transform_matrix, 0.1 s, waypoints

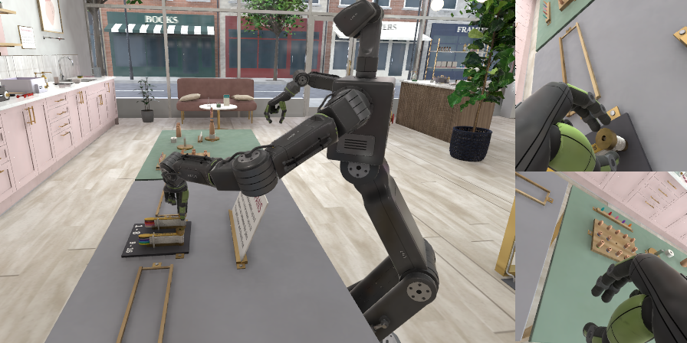R 437 -372 267, 1 0 -100, 98 20 1, 33, tips 15 23 124, 24 70 126, 6 71 125, -10 40 66, -22 39 60. L 526 290 61, 0 0 -100, -56 83 0, 32, tips 15 -23 124, 24 -70 125, 6 -70 125, -10 -40 63, -21 -39 58. Base. Camera -78 1172 561, 34 -88 -32, -93 -37 2
right matrix: -0.201 0.980 0.006 0.437 0.980 0.201 -0.003 -0.372 -0.005 0.005 -1.000 0.267; gripper: 0.033; thumb: 0.015 0.023 0.124; index: 0.024 0.070 0.126; middle: 0.006 0.071 0.125; ring: -0.010 0.040 0.066; little: -0.022 0.039 0.060
left matrix: -0.827 -0.562 0.001 0.526 -0.562 0.827 0.004 0.290 -0.004 0.003 -1.000 0.061; gripper: 0.032; thumb: 0.015 -0.023 0.124; index: 0.024 -0.070 0.125; middle: 0.006 -0.070 0.125; ring: -0.010 -0.040 0.063; little: -0.021 -0.039 0.058
base: 0.000 0.000 0.000

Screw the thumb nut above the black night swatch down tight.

right matrix: -0.201 0.980 0.006 0.436 0.980 0.201 -0.004 -0.372 -0.005 0.005 -1.000 0.267; thumb: 0.014 0.022 0.124; middle: 0.006 0.070 0.125; little: -0.021 0.039 0.059
left matrix: -0.824 -0.567 -0.005 0.525 -0.567 0.824 0.002 0.291 0.003 0.004 -1.000 0.060; thumb: 0.015 -0.022 0.124; middle: 0.005 -0.070 0.125; ring: -0.010 -0.040 0.066; little: -0.021 -0.039 0.060
base: -0.001 0.000 0.001
